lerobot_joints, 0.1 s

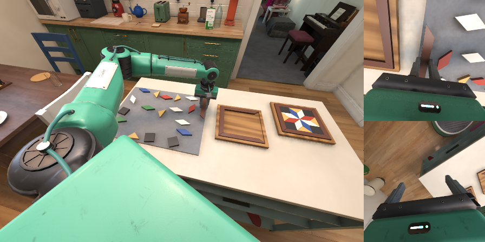R joints -6 119 13 111 119 -84 25, 457 -459 309, 0 0 -100, 0 100 0, 110. L joints 88 47 -99 92 88 -80 69, 630 289 61, 0 0 -100, -41 91 0, 22. Torso joints 642. Base. Head 38 49. Camera 116 48 579, 51 40 -76, 61 -79 0
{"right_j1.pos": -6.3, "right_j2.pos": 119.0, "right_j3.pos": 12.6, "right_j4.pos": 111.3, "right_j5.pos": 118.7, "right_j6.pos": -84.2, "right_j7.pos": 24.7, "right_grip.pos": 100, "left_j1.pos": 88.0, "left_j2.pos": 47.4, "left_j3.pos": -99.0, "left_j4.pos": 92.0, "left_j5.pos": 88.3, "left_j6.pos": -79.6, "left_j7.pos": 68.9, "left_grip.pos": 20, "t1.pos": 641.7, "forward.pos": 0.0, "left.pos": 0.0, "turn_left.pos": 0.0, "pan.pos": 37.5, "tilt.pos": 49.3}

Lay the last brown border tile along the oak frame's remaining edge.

{"right_j1.pos": -6.3, "right_j2.pos": 119.1, "right_j3.pos": 12.7, "right_j4.pos": 111.1, "right_j5.pos": 118.9, "right_j6.pos": -84.4, "right_j7.pos": 24.6, "right_grip.pos": 100, "left_j1.pos": 89.5, "left_j2.pos": 43.0, "left_j3.pos": -98.5, "left_j4.pos": 90.9, "left_j5.pos": 89.5, "left_j6.pos": -81.2, "left_j7.pos": 71.9, "left_grip.pos": 0, "t1.pos": 639.5, "forward.pos": 0.0, "left.pos": -0.1, "turn_left.pos": 0.0, "pan.pos": 37.5, "tilt.pos": 49.3}
